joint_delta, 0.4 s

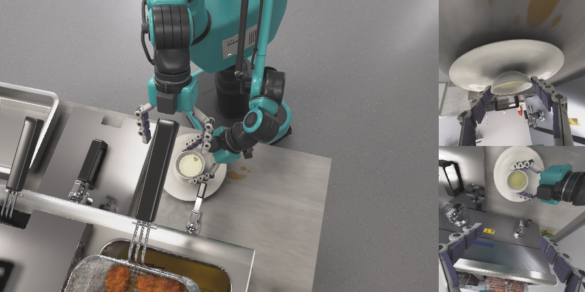R joints 22 -11 114 -12 62 24, 437 -389 259, 37 -34 -87, 68 73 0, 116. L joints -40 54 144 46 74 -75, 416 -376 38, -23 -71 -67, 95 -31 0, 83. Torso joints 221. Camera 703 -396 911, -31 12 -94, 51 86 -6

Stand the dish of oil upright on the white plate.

L500504504499500500490
